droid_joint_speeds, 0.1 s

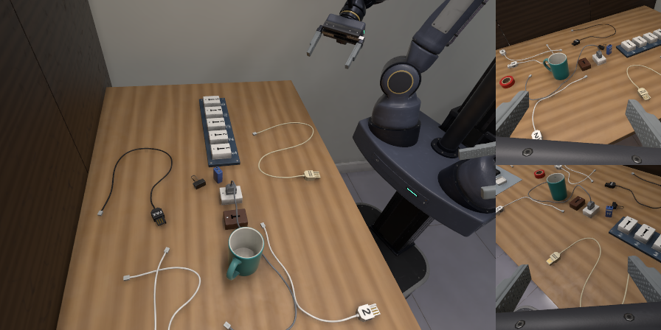R joints 53 -31 -10 131 43 71 73, 265 -318 289, 72 38 -59, 44 -90 -3, 110. L joints 1 -30 -7 134 40 38 88, 347 179 327, 69 -55 -47, -68 -71 -18, 110. Torso joints 510. Base. Camera 920 284 709, -39 -57 -73, -86 50 8

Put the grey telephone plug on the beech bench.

[-0.02, -0.03, 0.01, -0.05, -0.02, 0.04, 0.08, 0.00, 0.05, -0.02, 0.07, -0.06, -0.04, 0.06, 0.09, 0.00, 0.087, 0.000, 0.000, 0.00]
